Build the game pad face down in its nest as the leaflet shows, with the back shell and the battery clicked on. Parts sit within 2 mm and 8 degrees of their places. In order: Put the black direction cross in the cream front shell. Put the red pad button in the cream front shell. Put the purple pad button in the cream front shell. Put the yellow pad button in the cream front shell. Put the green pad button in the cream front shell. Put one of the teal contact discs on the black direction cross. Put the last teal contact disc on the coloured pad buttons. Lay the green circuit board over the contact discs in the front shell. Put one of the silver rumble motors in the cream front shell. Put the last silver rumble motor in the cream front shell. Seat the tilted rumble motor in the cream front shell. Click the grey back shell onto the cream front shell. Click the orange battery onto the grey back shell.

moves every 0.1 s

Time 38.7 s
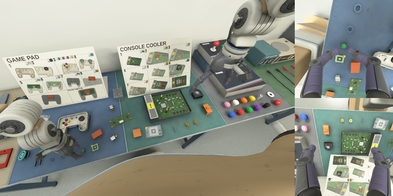C557 R559587325500600500403500475126t500426646i500574647e602492301 L420642276500600500441500581017t500517646i500483647e375549263

hold
hold
L500510499t500503500i500497500
L500520499
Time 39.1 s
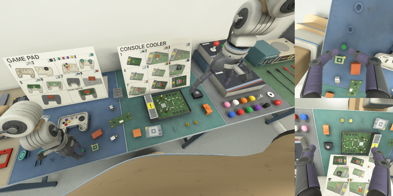C557 R559587325500600500403500475126t500426646i500574647e602492301 L420645276500600500441500581020t500519646i500482647e374550262

L501518499
L501512499
L500505500
L500501499
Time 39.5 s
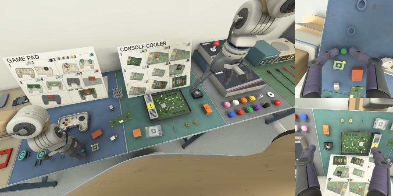C557 R559587325500600500403500475126t500426646i500574647e602492301 L420650276500600500441500581023t500520646i500480647e375554262

hold
hold
Lt500495500i500505500
hold
Lt500495500i500505500
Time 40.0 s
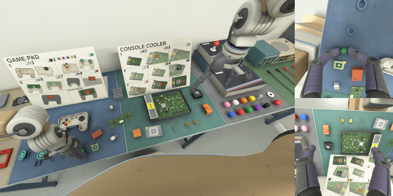C557 R559587325500600500403500475126t500426646i500574647e602492301 L420650276500600500441500581015t500516646i500484647e375554262

Lt500495500i500505500
Lt500495500i500505500
Lt500495500i500505500
Lt500497499i500505498
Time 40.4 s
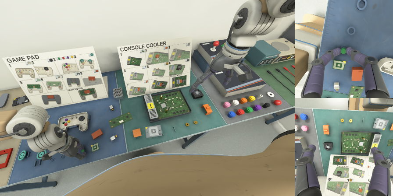C557 R559587325500600500403500475126t500426646i500574647e602492301 L420650276500600500441500581010t500513647i500486648e375554262

Lt500495497i500510495
L500498499t500494497i500511495
L500491499t500492497i500511496
L498482501
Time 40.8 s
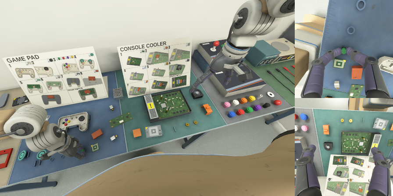C557 R559587325500600500403500475126t500426646i500574647e602492301 L420647276500600500441500581008t500513646i500488646e375553262

L489474509500503500500
L479472519500507500500
L469479529500510501500e491476496
L461489536500512501500
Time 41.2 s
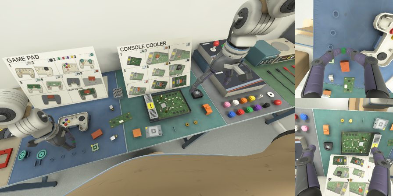C557 R559587325500600500403500475126t500426646i500574647e602492301 L410638286500600500451500587008t500512646i500487647e371544260

L458495539500513500500
L458498539500513500500
L458500539500513500500
L460502537501512501500
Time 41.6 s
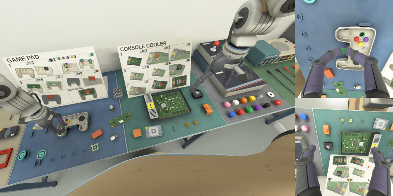C557 R559587325500600500403500475126t500426646i500574647e602492301 L392638303501600499468501595008t500512646i500487647e372541261

L467507530501509501500
L477512522501506501500
L488509511
hold
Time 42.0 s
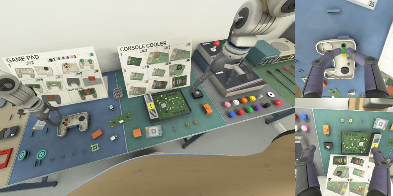C557 R559587325500600500403500475126t500426646i500574647e602492300 L383642311500600500475501597008t500512646i500487647e376543266

hold
L501499498
hold
hold
L501499499
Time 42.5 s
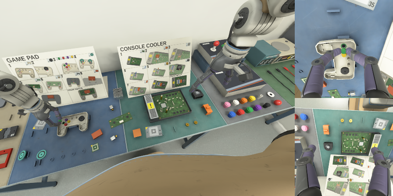C557 R559587325500600500403500475126t500426646i500574647e602492300 L383642311500600500475500597008t500512646i500487647e376543266

L501500499
hold
hold
hold
L501502499
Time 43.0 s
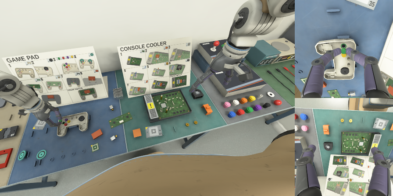C557 R559587325500600500403500475126t500426646i500574647e602492300 L383642312500600500475500597008t500512646i500487647e376543266

L501506499
L501508499
L501508498
L500506498
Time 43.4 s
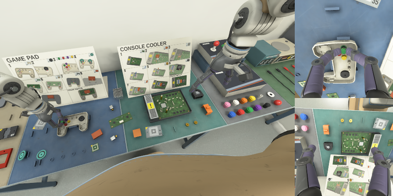C557 R559587325500600500403500475126t500426646i500574647e602492300 L383646311500600500475500597008t500512646i500487647e377545267

L500504499
L501501499
hold
hold
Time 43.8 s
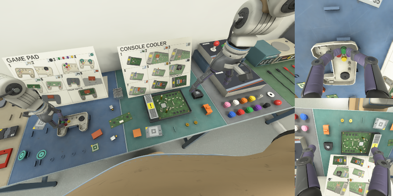C557 R559587325500600500403500475126t500426646i500574647e602492300 L383647312500600500475500597008t500512646i500487647e378546267

Lt500494498i500508497
Lt500498499i500503499
Lt500501500i500499500
Lt500503500i500497500
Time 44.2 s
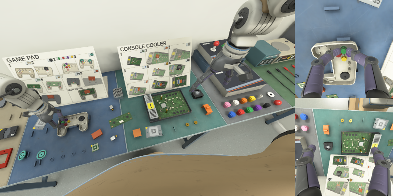C557 R559587325500600500403500475126t500426646i500574647e602492301 L383647312500600500475500597011t500513646i500486647e378546267

Lt500504500i500496500
hold
hold
hold
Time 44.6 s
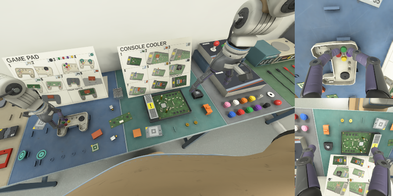C557 R559587325500600500403500475126t500426646i500574647e602492300 L383647312500600500475500597017t500517646i500483647e378546267

hold
L500493499
L500487499
L500479499t500501500
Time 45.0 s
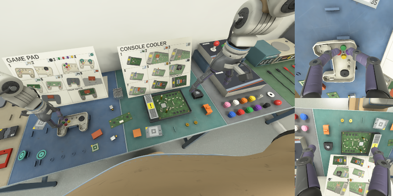C557 R559587325500600500403500475126t500426646i500574647e602492300 L383644312500600500475500597018t500517646i500483647e377545266

L500476498
L501483498i500501500
hold
hold
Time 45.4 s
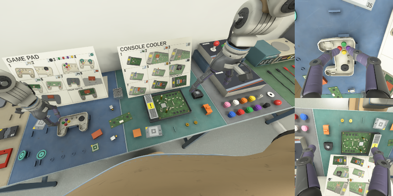C557 R559587325500600500403500475126t500426646i500574647e602492301 L383639312500600500475500597018t500518646i500483647e375541265

hold
L491497488500501500500t500511500i500488500
L480495475500502500500t500513500i500486500e483493479
L469496463500503500500e477492468
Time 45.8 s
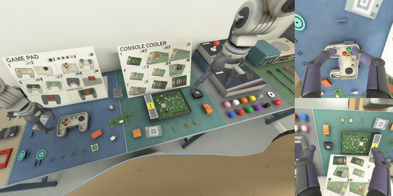C557 R559586324500600500403500475126t500426646i500574647e602491300 L377637305500600500477500597038t500528647i500473647e371539260

L464497457500504500500e477492463
L461498454500505500500e478496460
L461499454500506500500e481498459
L462501454500505500500e485498461
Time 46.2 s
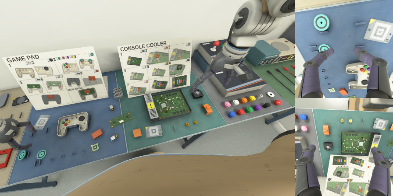C557 R559587325500600500403500475126t500426646i500574647e602492301 L361638285500600500484499599044t500531646i500470647e361537242

L464501456500505500500
L470507464500504500500
L478511473
L489508485
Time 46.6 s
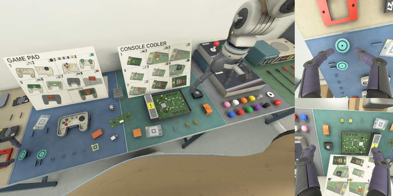C557 R559587325500600500403500475126t500426646i500574647e602492301 L349642272500600500488500599045t500531646i500470647e358538230

hold
L501498499
hold
hold
hold
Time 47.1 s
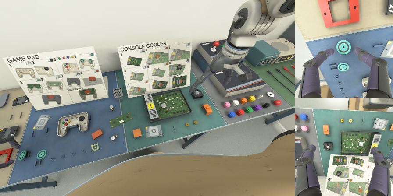C557 R559587325500600500403500475126t500426646i500574647e602492301 L348642271500600500488500599045t500531646i500470647e358538229

hold
L502498500
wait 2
L501498499
hold
L500502498501500492500
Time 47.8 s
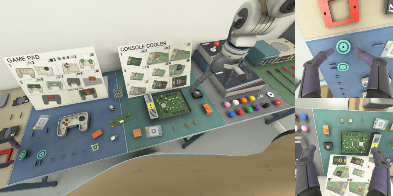C557 R559587325500600500403500475126t500426646i500574647e602492301 L349642272500600500488500599045t500531646i500470647e358538229

L499508497504500479500
L497511498506500472500
L498511499506501479500
L501510500503501490500
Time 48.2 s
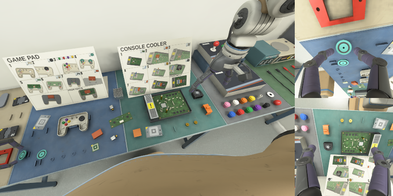C557 R559587325500600500403500475126t500426646i500574647e602492301 L348647271531595506489497599045t500531646i500470647e360545236

L503506499
hold
hold
hold
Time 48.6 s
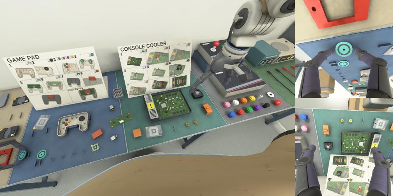C557 R559587325500600500403500475126t500426646i500574647e602492301 L349649271534594507489497599045t500531646i500470647e361547237

Lt500494500i500506500
hold
Lt500494500i500506500
Lt500494500i500506500
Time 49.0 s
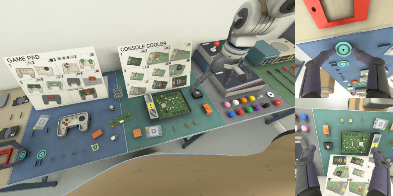C557 R559587325500600500403500475126t500426646i500574647e602492301 L349649271534594507489497599034t500525646i500474647e361547237

Lt500494500i500506500
Lt500497499i500505499
Lt500495498i500508497
Lt500492497i500512496
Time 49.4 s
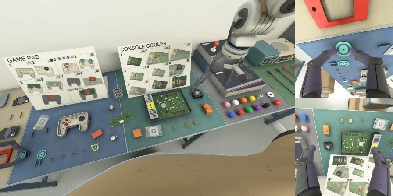C557 R559587325500600500403500475126t500426646i500574647e602492301 L349648271534594507489497599027t500521646i500478647e361547238

Lt500491497i500513496
L502499500501500500500i500513496
L502498500t500492498i500514496
hold
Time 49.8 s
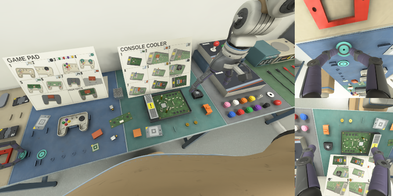C557 R559587325500600500403500475126t500426646i500574647e602492301 L349648271534594507489496599024t500519645i500479646e361547237

L501496500
L502489500500499500500
L505481502500497501500
L519476511499492503500
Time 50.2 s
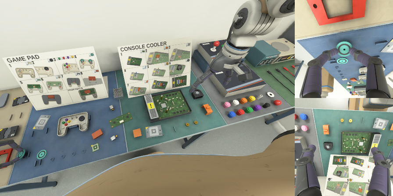C557 R559587325500600500403500475126t500426646i500574647e602492301 L349645272533594508487496599024t500520646i500480647e360544234

L534475523498487505500
L545481533497481507500
L550491537496478507500
L554496541495475507500e507500529
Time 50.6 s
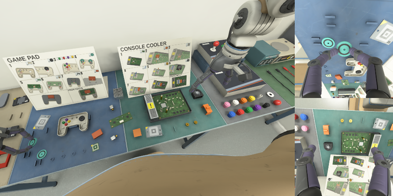C557 R559587325500600500403500475126t500426646i500574647e602492301 L366638285522597511462498593024t500520646i500480647e359540232

L554498541495474508500e512502544
L553498541494473508500e520506554
L553499539493473506500e530506564
L552500539493475505500e539507564
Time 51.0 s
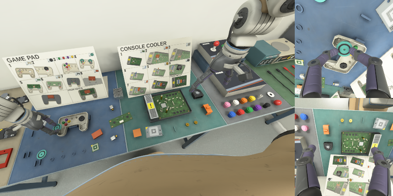C557 R559587325500600500403500475126t500426646i500574647e602492301 L388638303507599508430499572024t500520646i500480647e367541253

L550501539493478505500
L542507531495484504500
L532511523497489502500
L516508511
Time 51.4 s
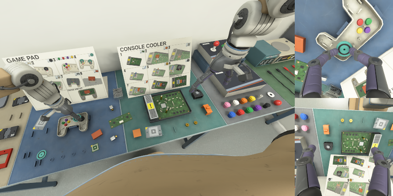C557 R559587324500600500403500475126t500426646i500574647e602492300 L405641316500600500414500552024t500520646i500480647e384546273

L505502502500498500500
hold
hold
hold
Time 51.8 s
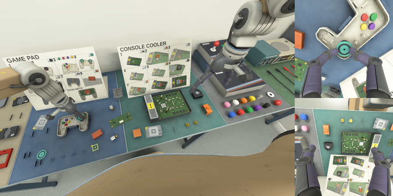C557 R559587325500600500403500475126t500426646i500574647e602492301 L407642318500600500414500550024t500520646i500480647e386547275

hold
L499499499
L498499498
hold
hold
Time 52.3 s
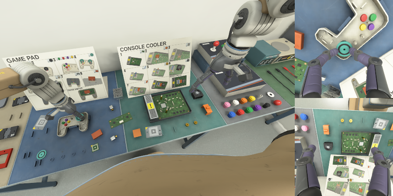C557 R559587325500600500403500475126t500426646i500574647e602492301 L406642317500600500414500550024t500520646i500480647e386547274

hold
L500501499
L501503498
L501504498
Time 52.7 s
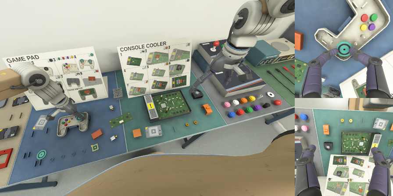C557 R559587325500600500403500475126t500426646i500574647e602492301 L406643317500600500414500550024t500520646i500480647e386547274

L500504499
L500504499
L500503498
hold
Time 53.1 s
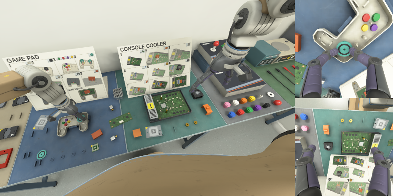C557 R559587325500600500403500475126t500426646i500574647e602492301 L406645317500600500414500550024t500520646i500480647e387549275

L500499499
hold
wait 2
Lt500495498i500509497
Lt500501499i500501499
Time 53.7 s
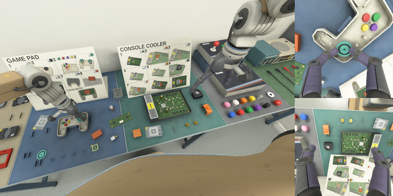C557 R559587325500600500403500475126t500426646i500574647e602492301 L406645317500600500414500550024t500520646i500480647e387549275

Lt500505500i500496500
Lt500506500i500495500
hold
Lt500502500
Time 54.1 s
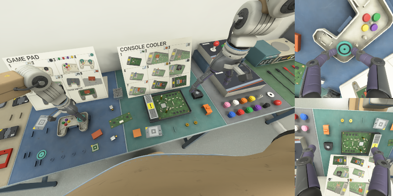C557 R559587325500600500403500475126t500426646i500574647e602492301 L406645317500600500414500550034t500526646i500475646e387549275

hold
L500497498
L499490497
L495483493
L485482480500499500500
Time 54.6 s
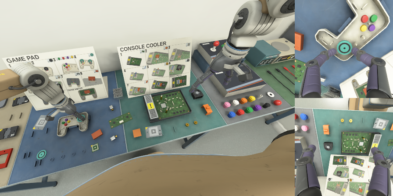C557 R559587325500600500403500475126t500426646i500574647e602492300 L406642316500600500414500550034t500526646i500475646e385547273

L474485466500498500500
L465490457500497500500
L463496454500496500500
L462499451499496500500
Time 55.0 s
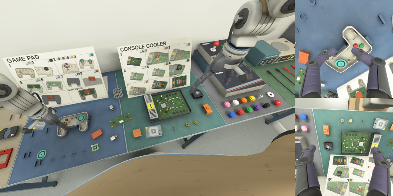C557 R559587325500600500403500475126t500426646i500574647e602492301 L392638300500600501411499546034t500526646i500475646e370544258

L462499452499496500500e474494454
L463500453499496499500e478491453
L464501454500497500500
L471507462500498500500
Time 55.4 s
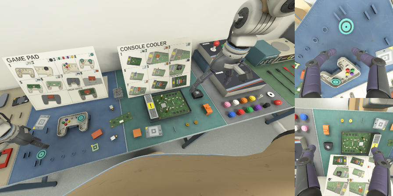C557 R559587325500600500403500475126t500426646i500574647e602492301 L376638280500600501409500542034t500526646i500475646e360540237

L479512472
L489508485499499500500
L496502495
hold
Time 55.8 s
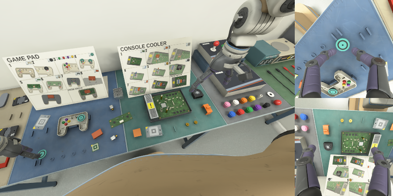C557 R559587325500600500403500475126t500426646i500574647e602492301 L370642273500600500408500540034t500526646i500475646e358541230

hold
hold
hold
L502498499
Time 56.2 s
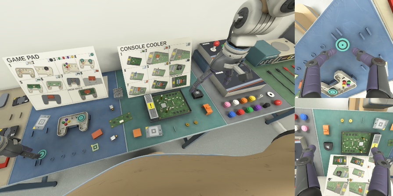C557 R559587325500600500403500475126t500426646i500574647e602492301 L370642273500600500408500540034t500526646i500475646e358541230

L503498500
hold
hold
hold
L502510498t500505500i500494500
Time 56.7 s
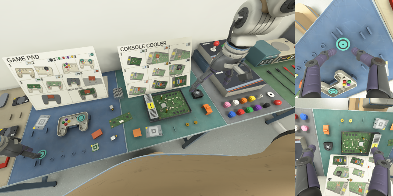C557 R559587325500600500403500475126t500426646i500574647e602492301 L370642273500600500408500540034t500526646i500475646e358541230

L502520498
L502519498
L501512499i500498500
L501505499
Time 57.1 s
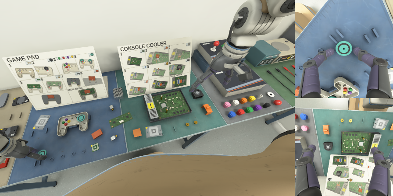C557 R559587325500600500403500475126t500426646i500574647e602492301 L371649273500600500408500540045t500531646i500469646e359545232

hold
hold
hold
Lt500496500i500505500
hold
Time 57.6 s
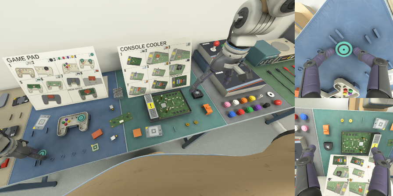C557 R559587325500600500403500475126t500426646i500574647e602492301 L371650273500600500408500540041t500529646i500471646e359545233

Lt500496500i500505500
Lt500496500i500505500
Lt500496500i500505500
Lt500496500i500505500
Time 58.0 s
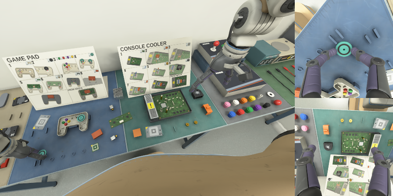C557 R559587325500600500403500475126t500426646i500574647e602492301 L371650273500600500408500540030t500524646i500477646e359545233

Lt500496500i500505500
Lt500496500i500505500
Lt500496500i500505500
Lt500496500i500501500
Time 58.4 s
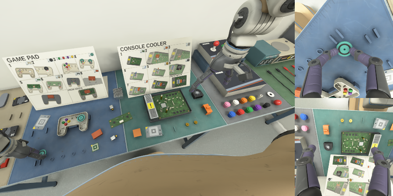C557 R559587325500600500403500475126t500426646i500574647e602492301 L371650273500600500408500540024t500520646i500480647e359545233

Lt500498500i500504499
Lt500495498i500509497
Lt500492497i500514495
hold
Li500514495
hold
L501499499
L501498499
L501494499
L501486500
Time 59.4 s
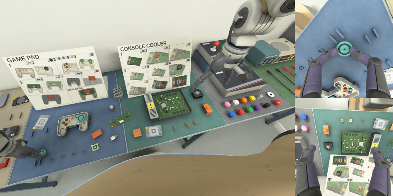C557 R559587325500600500403500475126t500426646i500574647e602492301 L371648272500600500408500540024t500520646i500480647e359544232

L504477509500499500500
L510471524500497500500
L517474538500495500500
L521485550500494500500
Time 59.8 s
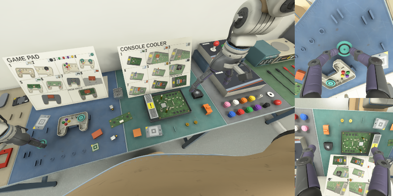C557 R559587325500600500403500475126t500426646i500574647e602492301 L376638285500600500406500535024t500520646i500480647e360542238

L523494556500494500500
L524498557500494501500e530503558
L521503550500495501500
L517509539501497500500
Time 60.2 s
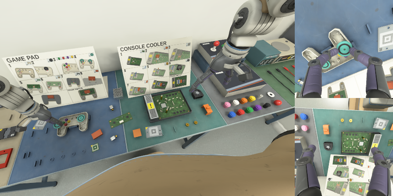C557 R559587325500600500403500475126t500426646i500574647e602492300 L385639308500600499404500528024t500520646i500480647e372543260

L511511524501498500500
L505505509
hold
hold
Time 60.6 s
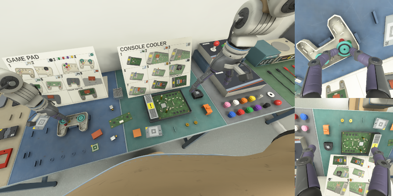C557 R559587324500600500403500475126t500426646i500574647e602492300 L387642312500600500404500526024t500520646i500480647e377546266

hold
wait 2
L499499498
hold
hold
